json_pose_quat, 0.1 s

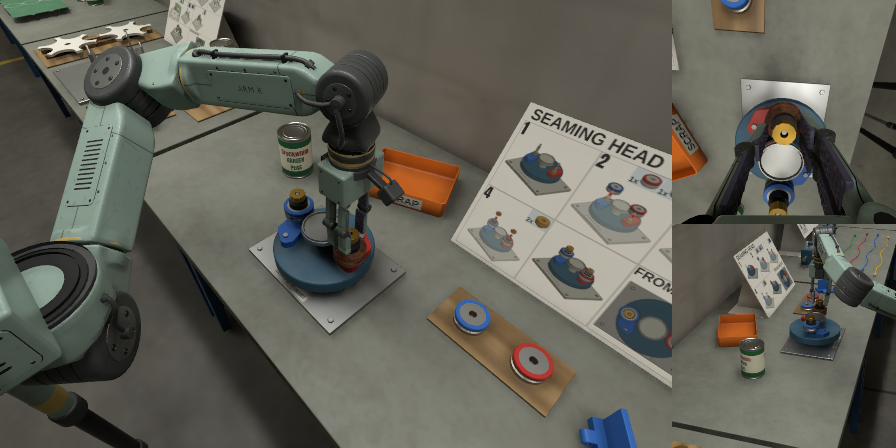R 608 -109 150, 0 0 -100, -100 0 0, 40. Base. Camera 300 -393 596, 49 50 -72, 70 -71 -2
{"arm": {"position": [0.608, -0.109, 0.150], "rotation": [0.001, -0.707, 0.707, 0.000], "gripper": 0.040}, "base": [0.000, 0.000, 0.000]}

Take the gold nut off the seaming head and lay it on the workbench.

{"arm": {"position": [0.607, -0.110, 0.153], "rotation": [0.001, -0.577, 0.817, 0.000]}}
